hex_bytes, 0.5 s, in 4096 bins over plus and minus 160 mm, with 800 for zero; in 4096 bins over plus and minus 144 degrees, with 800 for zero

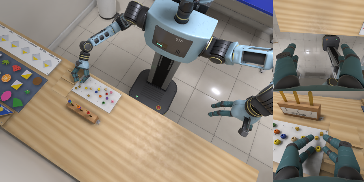R -308 1049 489, -21 54 -82, -97 0 24, 22, tips 19 -19 131, 19 19 131, -19 19 131, -19 -19 131. L 387 622 149, 0 100 0, -89 0 46, 112, tips 19 66 131, 19 -66 131, -19 -66 131, -19 66 131. Base. Camera 1078, 6 93 37, 100 -6 0

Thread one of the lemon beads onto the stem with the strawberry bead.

8047F080A8038027FBDCC80083D7FD8007B28018007BA8008008457FC8037FD802800800800000800800800800800800800800800800800800800800800
